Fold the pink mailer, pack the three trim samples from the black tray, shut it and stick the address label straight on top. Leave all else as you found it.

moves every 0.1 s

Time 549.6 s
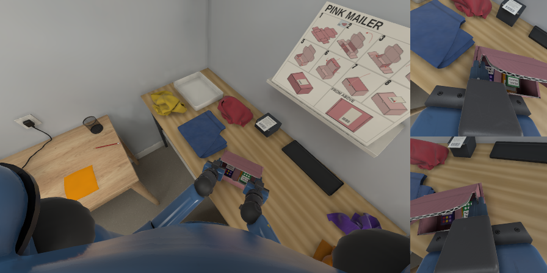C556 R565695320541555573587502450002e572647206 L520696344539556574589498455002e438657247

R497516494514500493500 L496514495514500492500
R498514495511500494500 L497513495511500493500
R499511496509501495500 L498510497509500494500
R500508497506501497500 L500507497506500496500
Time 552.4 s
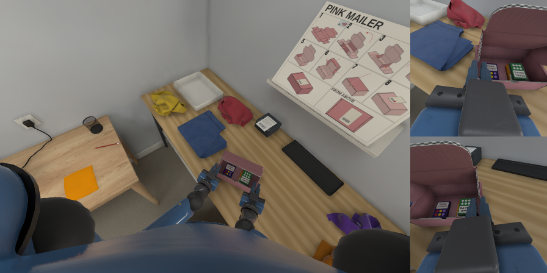C556 R562698313543536583590489458010e585645209 L516699338546536581585509448010e431655240

R504498497484486478500 L494498500507512522500
R503497496484486478500 L495497500508513522500
R503497495484486478500 L495497500508513522500
R504497496484485478500 L494497500508513522500
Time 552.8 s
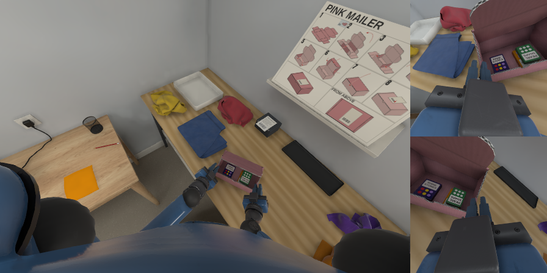C556 R564697311538544581584448488010e583642203 L513698338548544576562544435010e430655237

R505498496483485478500 L494497500507513522500
R505497496483486479500 L493497500507513523500
R506496497483486479500 L492496500507513523500
R508496497482485480490 L491494499505512522490
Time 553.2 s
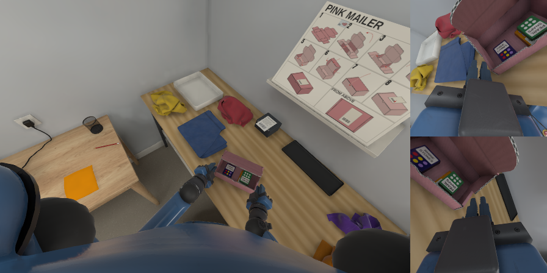C556 R566696310536552577562425521010e578641196 L510696338546552572530567432010e431655236

R509495498481486482500 L490490498500508518500
R511494500482487485500 L489486496494502512500
R513494503482489489500 L490485495490498506500
R516493506483493496500 L493488495490495499500
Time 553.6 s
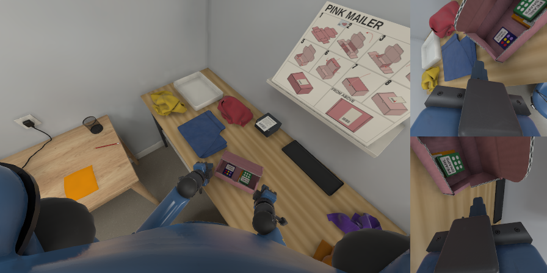C556 R571694310535565568538424552000e563641193 L506691336539565565513566426000e432655236

R517491510484496502500 L497491497490492494500
R518491513485497504500 L498492497490491492500
R520494522483497507500 L498491497488489490500
R522498532480498511500 L499491496486486488500
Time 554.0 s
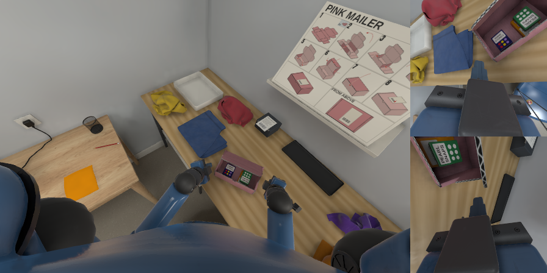C556 R578691314530579554539438569000e547650208 L505687334539570560527554420000e434655237

R520501540479499511500 L500490496485485486500
R515504544481500510500 L501490495484485486500
R503506544485500508500 L502490494484485486500
R489508543489500505500 L503489494485485486500
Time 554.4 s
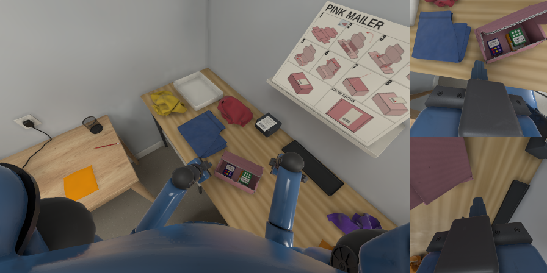C556 R584692334514595528546469583000e554658244 L505682331541575551557522421000e435656237

R476510539493500503500 L505488492485485486500
R468512536496500502500 L508487491484485486500
R466514535498500501500 L515486489485487487500
R466517533499500501500 L523485488487489489500
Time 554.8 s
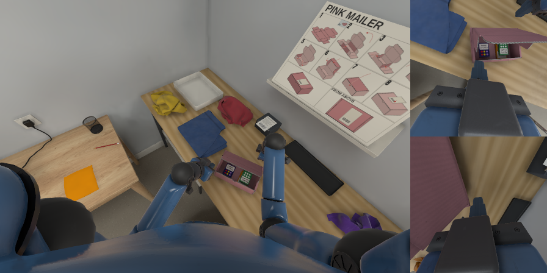C556 R573698351511597520547478586000e557656262 L509677328547577543575491434000e438656241

R468526524 L529487488491493493500
R471534512502500500500 L532488488496497497500
R478530500505500498500 L533489488
R485520492507500497500 L532489488
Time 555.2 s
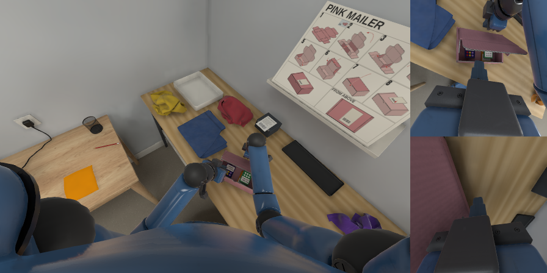C556 R561709358511597520547477585000e554655265 L521672323549577540579481441000e441657248

R492510493507500497500 L524492490
R498503497506500498500 L514496494
L506498498
R500501500501500499500
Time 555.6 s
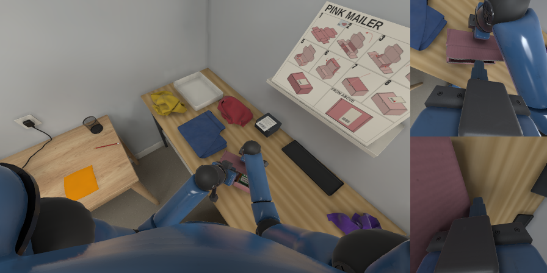C556 R558712357515595528546468583000e553657260 L529669320549577540579482441000e444658252

hold
hold
L503506505
R500500499501500500500 L506513510
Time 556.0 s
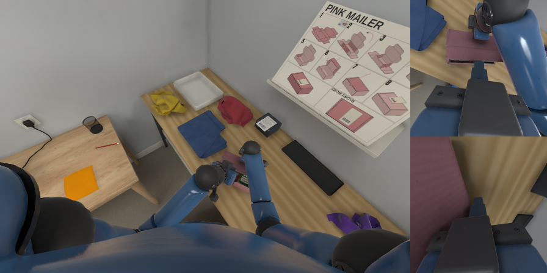C556 R558713356515595528545468583000e554657260 L530670321549577540578481441000e445658252

L506513511
R501500500502500499500 L503510507
R501500501504500498500 L499511500
R500500500504500498500 L497513494
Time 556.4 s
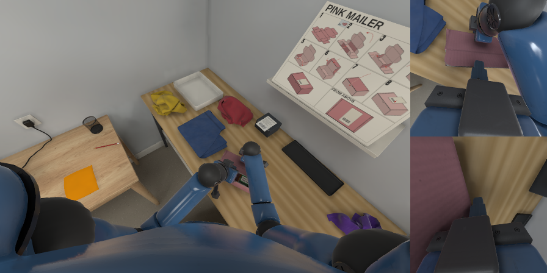C556 R559712356516594530545466582000e554657258 L532674324549577540578481441000e445658252

R499500500504500498500 L496515491
R500499501505500498500 L496516491
R501499501503500498500 L497521492502500499500
L497526494503499499500
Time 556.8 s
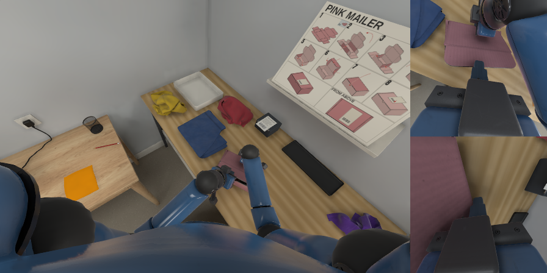C556 R559712357519591536544459580000e554657256 L530681320549577541578481441000e440657249

L499526499504499498500
L502523505505500498500
R498502497500499500500 L505522509505500498500
R498502496500499500500 L508522511505499498500
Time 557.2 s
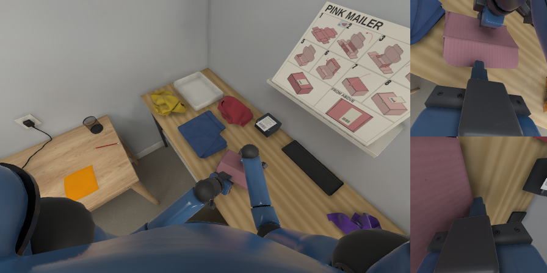C556 R559712358520590538544457579000e554657256 L529692320550573546578484440000e436657246

R498502497501499500500 L509519513505499498500
R498502497501500499500 L508515513505500498500
R498502497501500499500 L507511512505500498500
R499503498502499499500 L506509510505499498500
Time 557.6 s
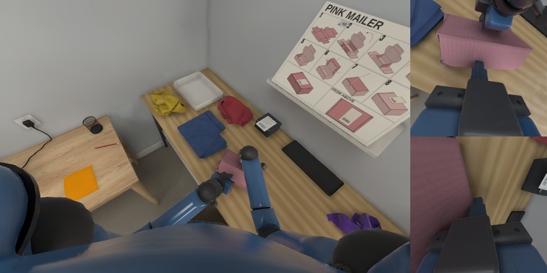C556 R559711357521589540543455578000e553657254 L532699324551569551579486440000e437657247

R499503498502499498500 L505508510505499498500
R499502498503499498500 L505508509505499498500
R499502498505499498500 L504508507
R499502498506500497500 L502508503501500499500
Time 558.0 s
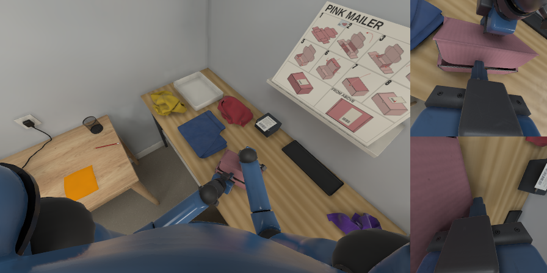C556 R559711357523586544542450576000e554658252 L534703327552564556579488440000e438657248

R500502499507500496500 L501508501
R500502499507499495500 L500507500
R500501499508499495500 L499506500
R500501499509500495500 L499505498
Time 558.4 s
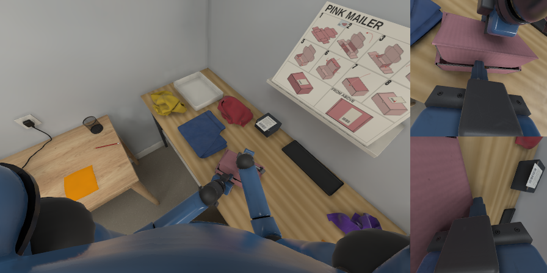C556 R559710358529579554538439569000e554658248 L533706327553564556579487440000e438657248

R500501500508500496500 L497501494
R500501500506499497500 L492496490
R501500500506499496500 L479491492499498503500
R501500500507500495500 L466488498498497505500
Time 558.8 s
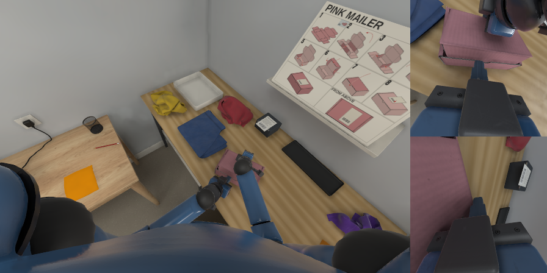C556 R559710358533572562535430563000e554658244 L528705323551565556580488441000e434656245

R500500500509500495500 L460486509498496506500
R500499500511500494500 L458487517497495508500
R501499500511500494500 L458487521497494508500
R501499500510500494500 L459487521497494508500
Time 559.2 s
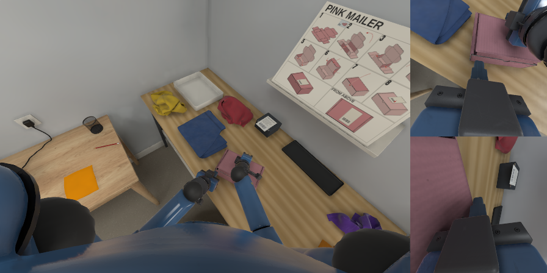C556 R559709358538560571529420552000e555658241 L511699329540572556585494447000e432655238

R501498500510500494500 L464489517498495507500
R500499500509499495500 L472492513499496506500
R500500499506499497500 L485496507
R500500499503500498500 L495498503
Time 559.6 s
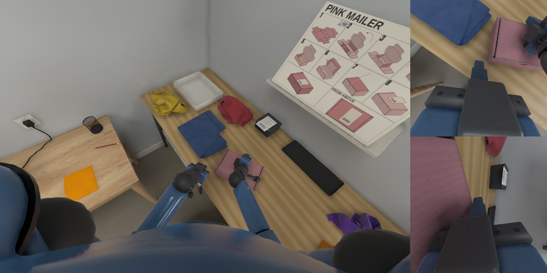C556 R559708358541548577523412542000e556658239 L499696335531576557588500452000e434655236

R500501499502500499500
hold
hold
hold
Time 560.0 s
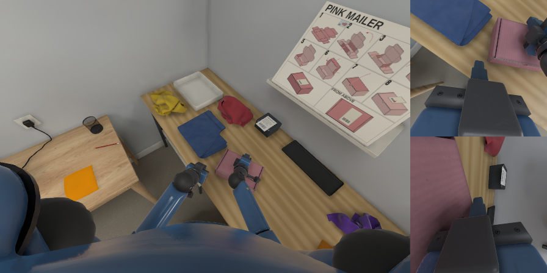C556 R559708358542547578523412541000e556658239 L498695335531576557588500452000e434655236

R501483501 L501484501
R503464504501502499531 L502467503499501501500
R509457517502506499500 L509461511498508502500
R515460531502510498500 L516462521498516503500
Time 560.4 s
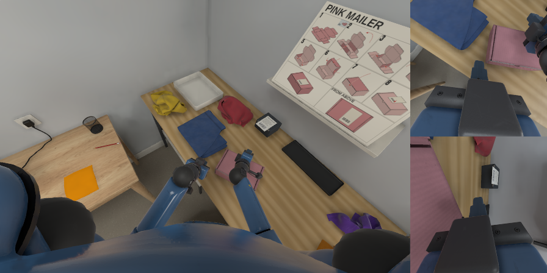C556 R561696361545546577524411539000e556658240 L500684337533577554585501447000e438656241

R519465541502513497500 L520467529497521503500
R521469546503515497500 L523471534496524504500
R521471546503515497500 L524473535496525504500
R521470545503515497500 L524473533497526504500
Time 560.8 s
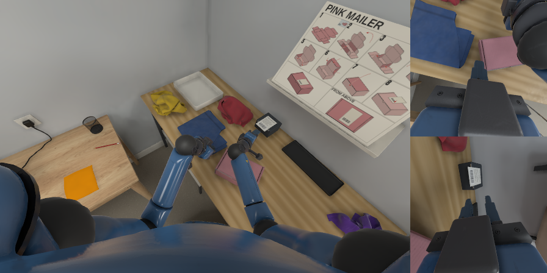C556 R570682380562541567527409530031e550656262 L510671350544582537562502421000e452657264

R521469543503515497500 L523473531497526505500
R520470541503514497500 L522472530497524504500
R515476533502511498500 L517477524497519503500
R510483523502508499500 L512484517498514502500
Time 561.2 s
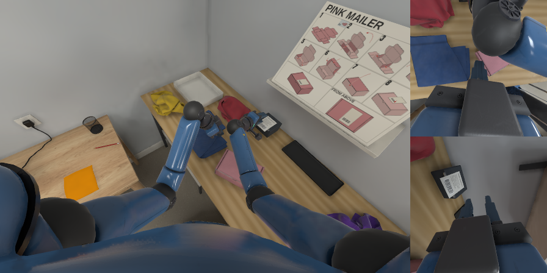C556 R578670397576535554529406521031e547647287 L519660363549586516531500405000e463649290

R506490513 L507491509499508501500
R503495505501502500500 L503495503500503501500
hold
R499498499500500500500 L500499499
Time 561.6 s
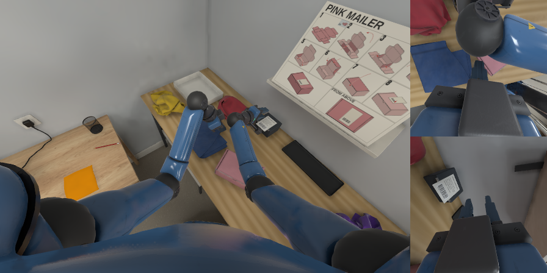C556 R580667401579534551529406518031e547644292 L521657366548587511523500403000e465646295

hold
L500500501500500500500
hold
hold
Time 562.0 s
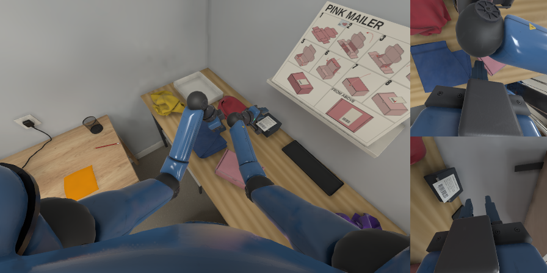C556 R580667401579534551529406518031e546644292 L521657366548587511523500403000e465646295

R500501499 L500502499
R500506499e500507500 L500506499e500507500
R500513500e500514500 L500513500e500514500
R500519500e500519500 L500519500e500519500
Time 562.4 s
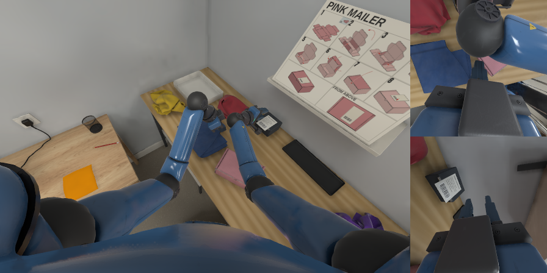C556 R580667401579534551529406518031e547644293 L521657366548587511523500403000e465646296

R500523501e500520500 L500524501e499521498
R500526500e500521500 L500525500e499522498
R500522500e500521500 L499522499e499521499
R500521499e500521500 L499521499e499521499
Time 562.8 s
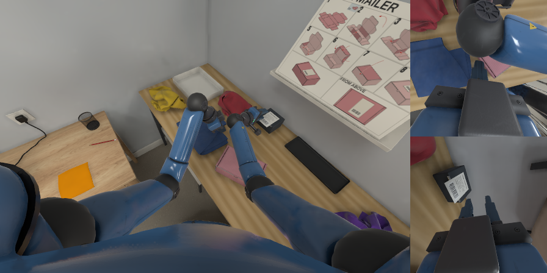C556 R580669401579534551529406518031e546644292 L521659366548587511523500403000e465646294

R500520500e500520500 L500521500e500521500
R500520500e500521500 L500520500e500520500
R500519500e500521500 L500519500e500520500
R500520500e500521500 L500520500e500520500
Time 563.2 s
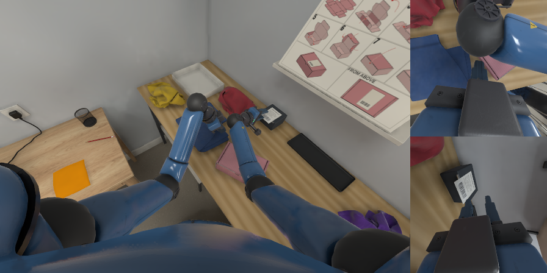C556 R580669401579534551529406518031e546645292 L521659366548587511523500403000e465648295

R500520500e500521500 L500520500e500520500
R500519500e500521500 L500519499e500520500
R500519499e500521500 L500519499e500520500
R500517499e500521499 L500517500e500520501
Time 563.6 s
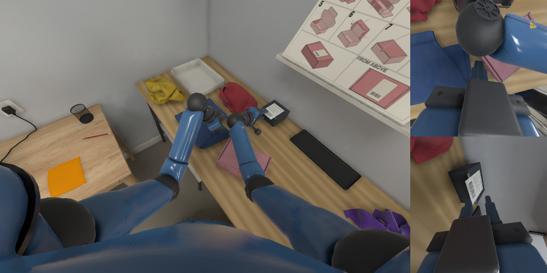C556 R580669401579534551529406518031e547644292 L521659366548587511523500403000e465646295

R500512500e500519500 L500512500e501517503
hold
hold
hold
